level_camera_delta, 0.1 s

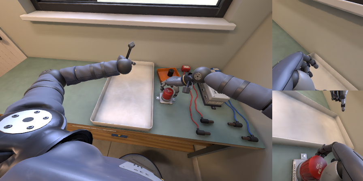R 203 503 391, 1 100 0, -77 1 64, 66, tips 15 6 125, 23 88 126, 6 87 126, -10 40 66, -22 39 60. L -43 409 580, 47 62 63, 80 0 -60, 40, tips 15 -9 125, 15 -84 125, 6 -44 74, -10 -40 66, -21 -40 59. Base. Head 26 51. Camera 579, 0 78 63, 100 0 0

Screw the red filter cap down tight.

R500501499500464500499t500500500m500500500r500500500l500500500 L500500500500500500499i499499500m500500500r500500499l500500500 B500500500
